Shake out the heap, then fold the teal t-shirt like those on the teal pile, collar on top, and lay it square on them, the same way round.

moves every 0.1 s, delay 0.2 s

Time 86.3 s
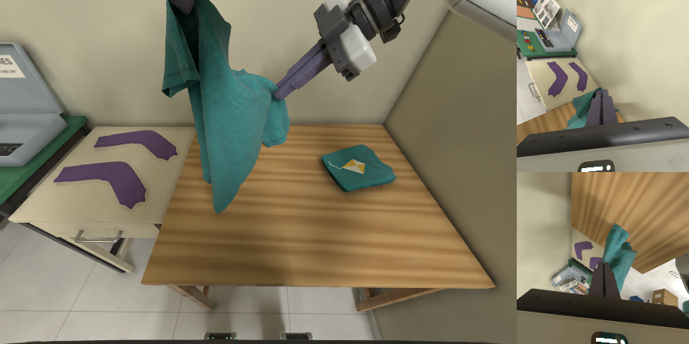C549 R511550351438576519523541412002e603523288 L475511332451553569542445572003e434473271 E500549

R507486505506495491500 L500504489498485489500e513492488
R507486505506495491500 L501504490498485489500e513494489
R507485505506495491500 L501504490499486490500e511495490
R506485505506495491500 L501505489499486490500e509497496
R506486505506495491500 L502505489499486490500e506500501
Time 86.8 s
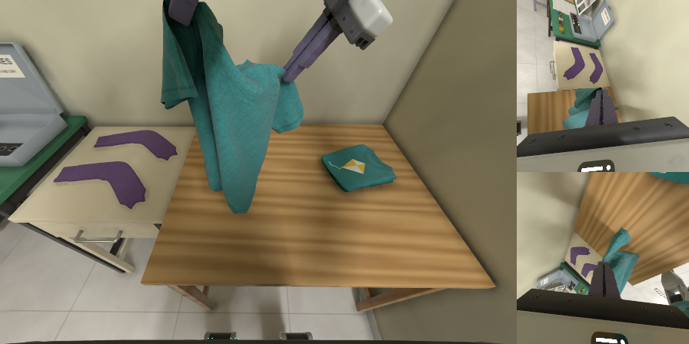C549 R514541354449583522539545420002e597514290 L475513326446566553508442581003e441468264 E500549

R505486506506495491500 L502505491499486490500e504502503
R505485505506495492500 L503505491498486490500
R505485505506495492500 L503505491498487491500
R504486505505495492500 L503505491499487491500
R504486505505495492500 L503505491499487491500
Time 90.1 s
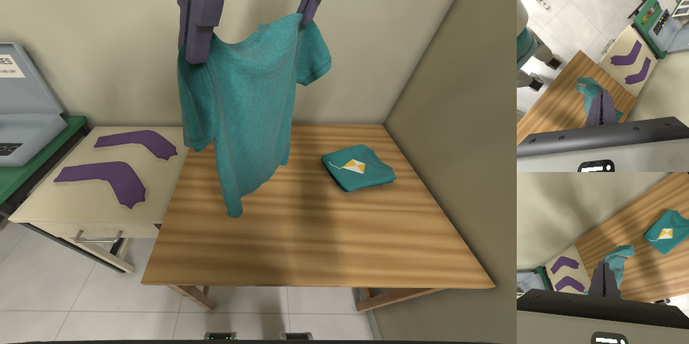C549 R521522363474588540572545448002e585499289 L480522315456588520437454563003e443470267 E500549

R491525509503499504500 L489525507504501504500e494501503
R467562528 L467562526e473510519
R469555526500500500500 L470553526e477511518
R493514506 L493514506
R529458476 L528460475
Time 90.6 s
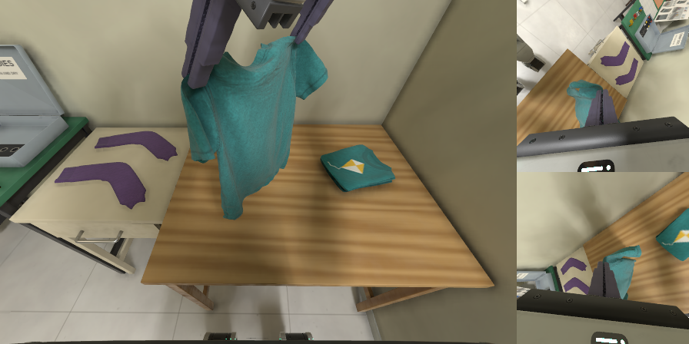C549 R515537369468584543570552451002e588508292 L473536320451583525441447560003e440472270 E500549

R548428459 L548429459e539485473
R535448469 L535448469e532490478
R508489492 L508489492e509498494
R473539524 L473538524e479506515
R453569541 L453568541e462513527
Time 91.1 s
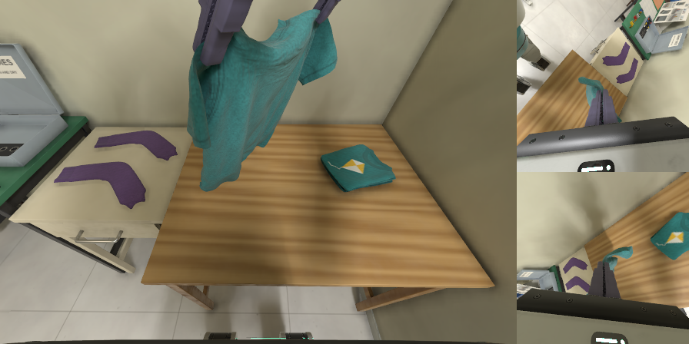C549 R527518360467583545569554452002e596502286 L485519310451583526441446560003e449468263 E500549

R464553530 L464552530
R491513507 L492512506
R527460477e518484485 L528460476
R547430460e529472472 L548430460
R535447469 L536447469
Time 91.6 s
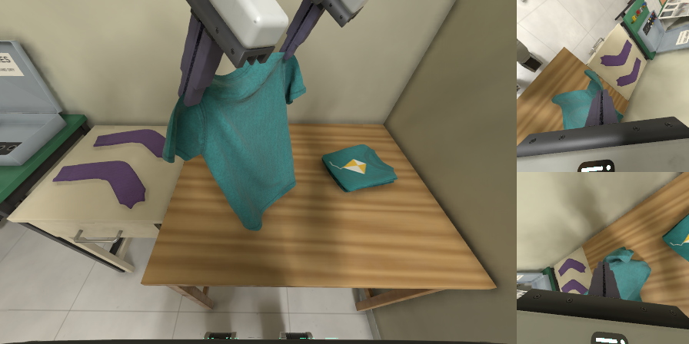C549 R516536369467584544570553452002e592506289 L474535319451584525441447561003e443470267 E500549

R508489492 L508488492
R473540525 L473538524e479506514
R452570541 L453568541e462513526
R463554530 L464552529e473511520
R489516509 L490515507
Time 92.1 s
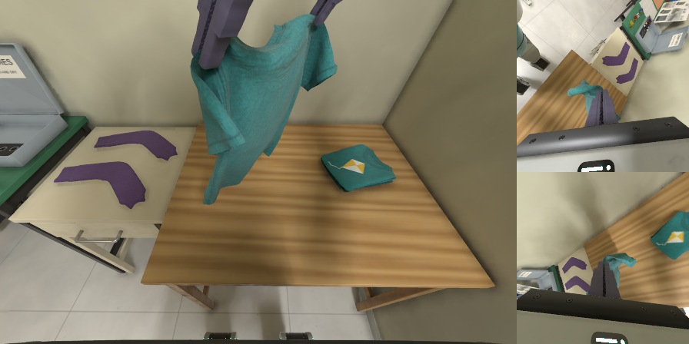C549 R518533368467584544570553452002e590506290 L476533318451583525441447560003e442471268 E500549

R514479488 L515480487
R524464479 L525464479
R517474485 L517474485
L506491495
R499501501
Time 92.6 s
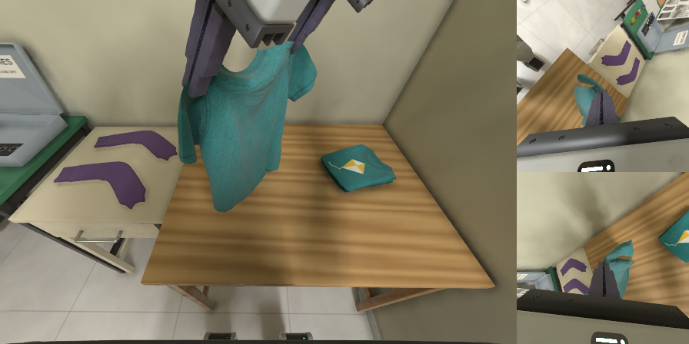C549 R521528365467583545569554452002e592505289 L479528315451583526441447560003e443470267 E500549

hold
hold
hold
R500500500
hold
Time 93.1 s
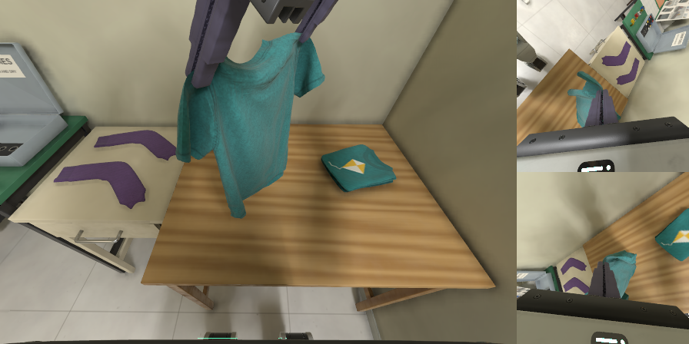C549 R521528365467583545570553452002e592505289 L479528315451583526441447561003e444470267 E500549

hold
hold
hold
hold
hold
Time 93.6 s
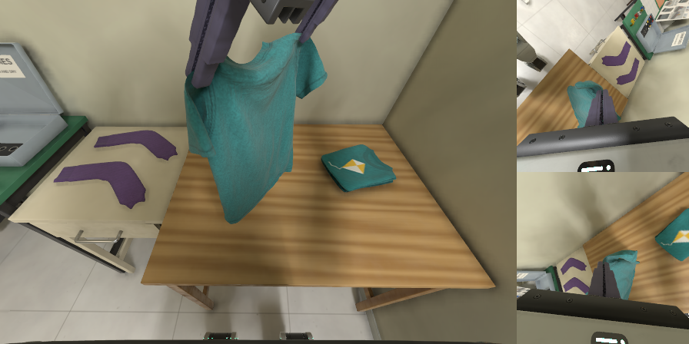C549 R521528365467583545570553452002e593505289 L479528315451583525441447561003e444470267 E500549

hold
hold
hold
hold
hold
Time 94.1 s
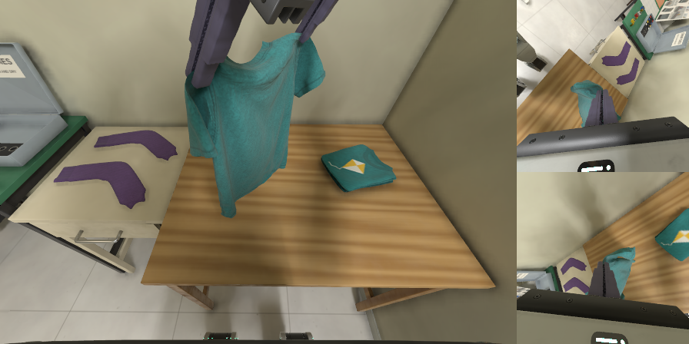C549 R521528365467583545570553452002e593505289 L479528315451583525441447561003e444470267 E500549

hold
hold
hold
hold
hold
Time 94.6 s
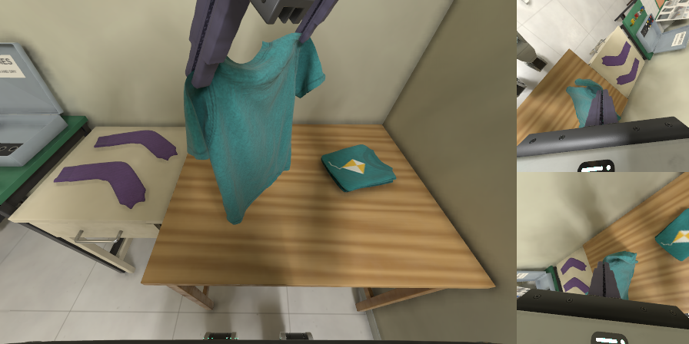C549 R521528365467583545570553452002e593505289 L479528315451583525441447561003e444470267 E500549

hold
hold
hold
hold
hold
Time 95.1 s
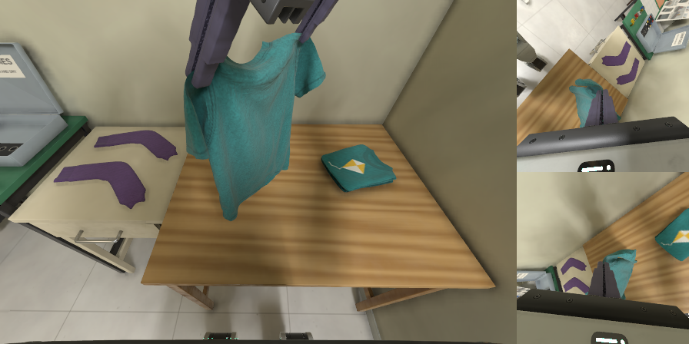C549 R521528365467583545570553452002e593505289 L479528315451583525441447561003e444470267 E500549

hold
hold
hold
hold
hold
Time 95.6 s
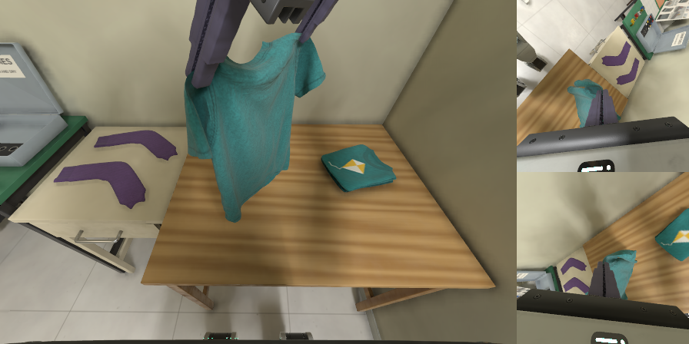C549 R521528365467583545570553452002e593505289 L479528315451583525441447561003e444470267 E500549

hold
hold
hold
hold
hold
hold
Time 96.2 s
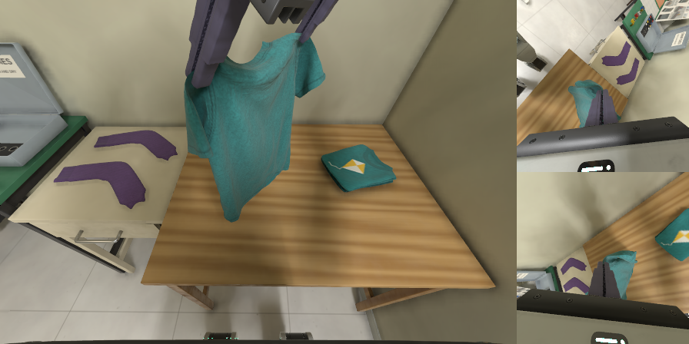C549 R521528365467583545570553452002e593505289 L479528315451583525441447561003e444470267 E500549

hold
hold
hold
hold
hold
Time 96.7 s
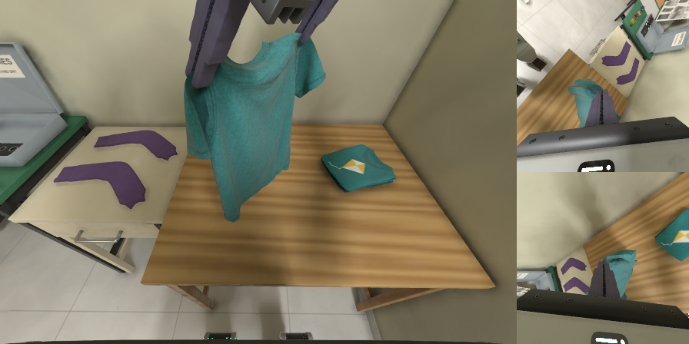C549 R521528365467583545570553452002e593505289 L479528315451583525441447561003e444470267 E500549

R502500501500498499500 L505499499499498497500
R505499503499496498500 L511499497498496494500
R506499504499495498500 L514500496498494493500
R506500503500495498500 L515500496498494492500e505501501
R507500502500495497500 L517500496498494491500e504501501
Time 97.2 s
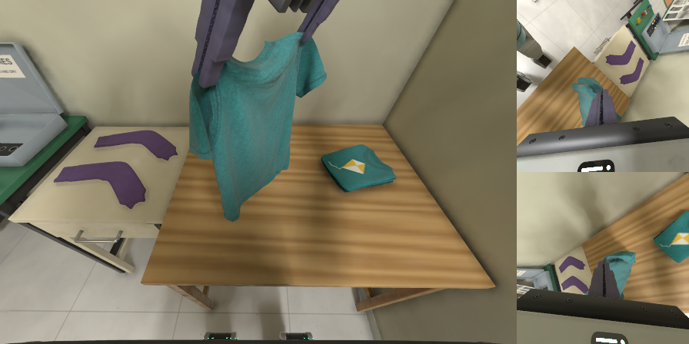C549 R523528366467584542573551455002e592505289 L483528314456587521434452558003e445471268 E500549

R508499502499495497500 L519499495498493490500e504502502
R508499503499494497500 L520500495497493490500e504503503
R508500502500494496500 L521500495497493490500
R508500502500494496500 L523500494498492489500
R509500501499494496500 L524501493498492488500
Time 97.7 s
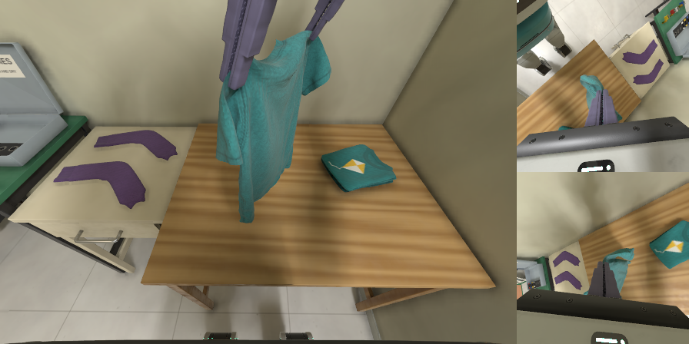C549 R527528367468587538580546462002e590505290 L493527312470595512420468551003e447472269 E500549

R509500500499493496500 L524501493497492489500
R510500500499493496500 L525500493497492489500
R510500500500493496500 L526501493498492488500e501500501
R509501499500493496500 L526501493498492488500e500499500
R509502498500493495500 L526502492498492489500
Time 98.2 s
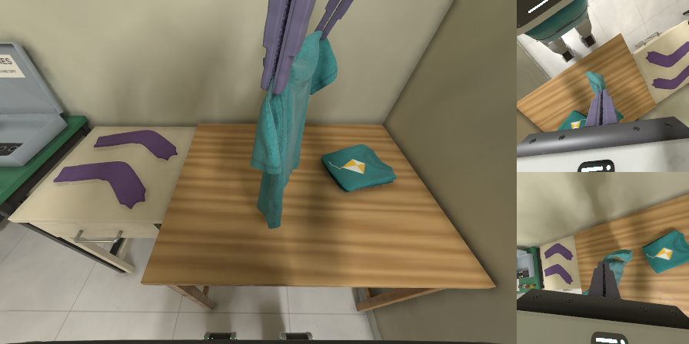C549 R532528367470590532588539474002e588504290 L509528307492600504407491537003e448473271 E500549

R509504498500493495500 L528503493499492489500
R510505498500493495500 L528504493499492489500e495507509
R510506497500493495500 L527505492499492489500e493509513
R509506497500493495500 L525506493499493489500e494509512
R508506496500493495500 L525506492499493490500e495509511
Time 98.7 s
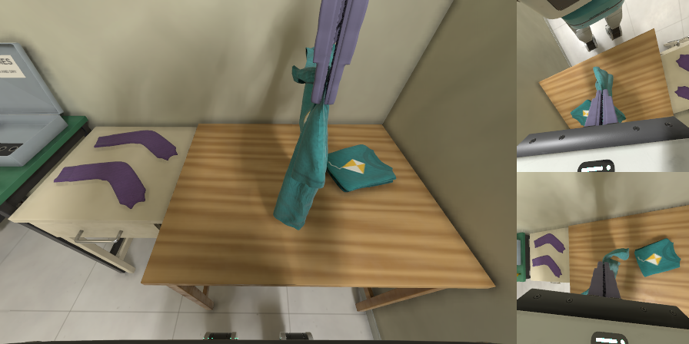C549 R537530366474592528594531486002e589504290 L523530303511599502403511522003e447475274 E500549

R508506496500493496500 L525507492499493491500e497509511
R508506496500494496500 L524506493499494491500
R508506496500495496500 L522506494499494492500
R506506496500495497500 L518505494499495493500
R504504497 L511503496500497495500
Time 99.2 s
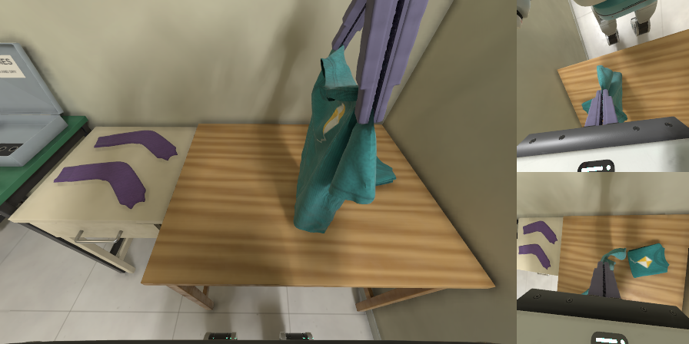C549 R541533364478594526597524496002e591505290 L535533300525597502404525511003e446479278 E500549

L504501499500499498500
hold
hold
hold
hold
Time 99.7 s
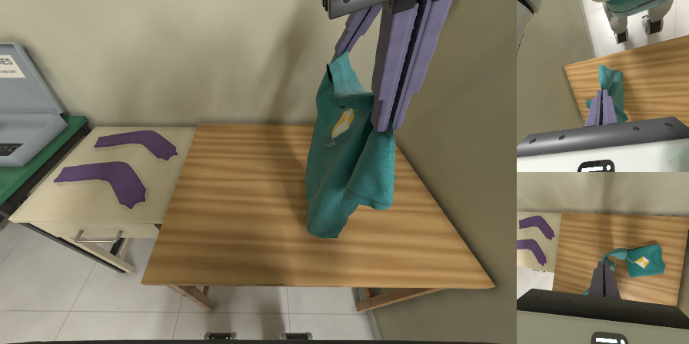C549 R542534363478594525597523498002e592506290 L538534299529596503405529509003e446479278 E500549

hold
hold
hold
hold
hold
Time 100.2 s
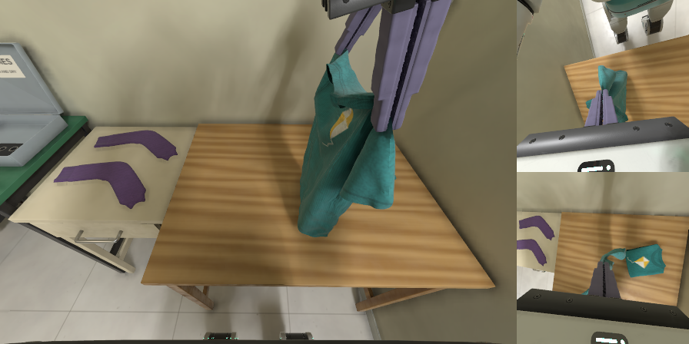C549 R542534363478594525597523498002e592506290 L538534299529596503405529509003e446479278 E500549

hold
hold
hold
hold
hold
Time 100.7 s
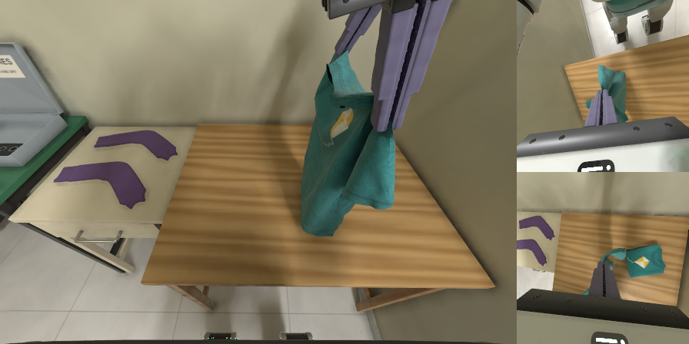C549 R542534363478594525597523498002e592506290 L538534299529596503405529509003e446479278 E500549

hold
hold
hold
hold
hold
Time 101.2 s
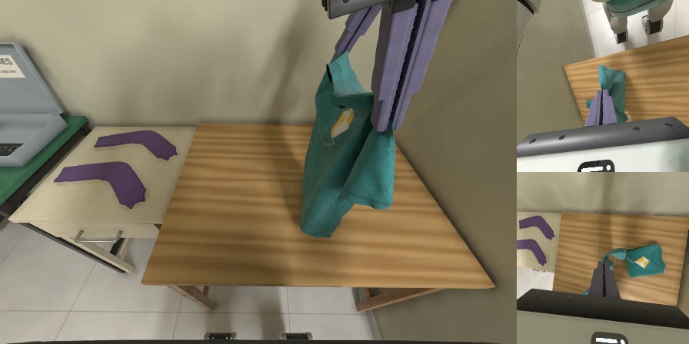C549 R542534363478594525597523498002e592506290 L538534299529596503405529509003e446479278 E500549

hold
hold
hold
hold
hold
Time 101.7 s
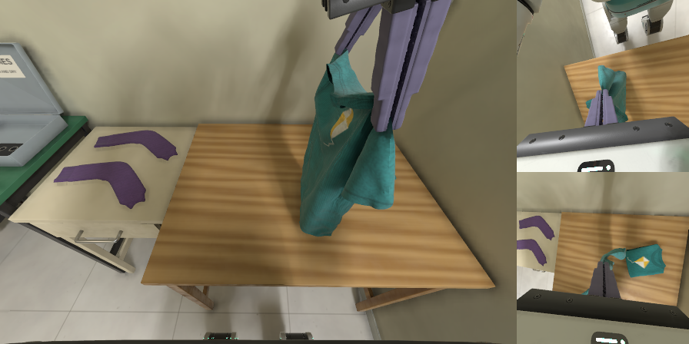C549 R542534363478594525597523498002e592506290 L538534299529596503405529509003e446479278 E500549

hold
hold
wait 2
R493507501500500499500 L493507501
R486514501e497502502 L487514501
R482518502 L483518502
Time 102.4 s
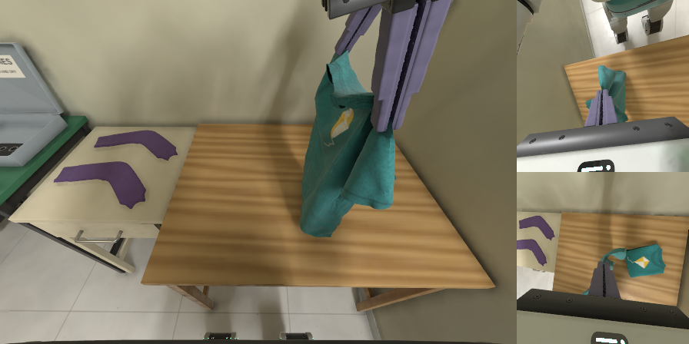C549 R542535363478594525597523498002e591506290 L538534299529596503405529509003e445479279 E500549

R482518501500500499500 L482519501
R482520501 L481520501e480503502
R480521502 L480521502e480503501
R479522502500500499500 L479522502e480504502
R478523502 L478523502
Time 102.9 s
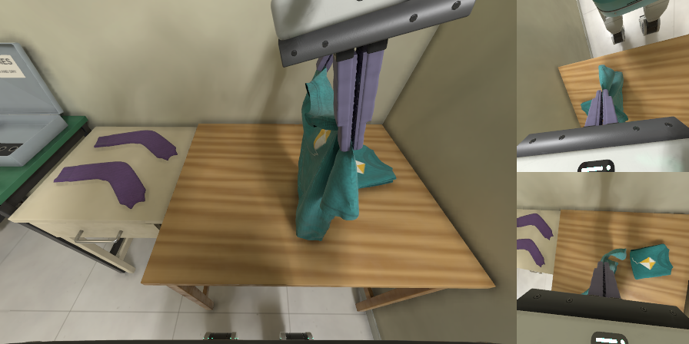C549 R531546364480595525598521498002e588509293 L527546300530595503405529509003e434481281 E500549

R478524501501500500500 L477523501
R477524501 L476523501
R476524501502499501500 L476524501499500500500
R474524501502499501500e492508505 L475525501499500499500
R474525501502500501500e490506505 L474525501
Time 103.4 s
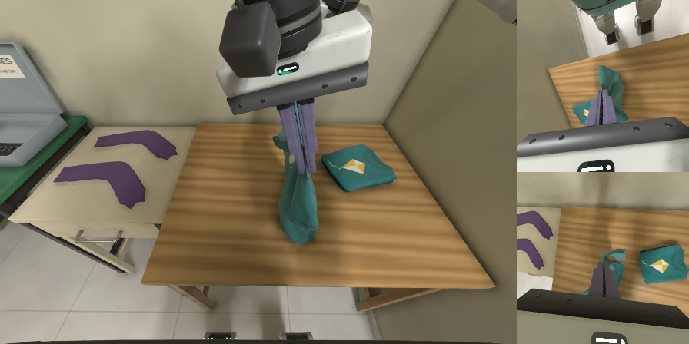C549 R519559365480594526598521499002e584515296 L514559301530595503405529509003e422486282 E500549

R474525501502500501500e490509505 L474525501
R473525501502499501500 L474525501499500499500
R473526502502499501500 L473526501e475512497
R473526502502500501500 L472526502e476511495
R474525501502500502500 L473525501500500500500e477513495
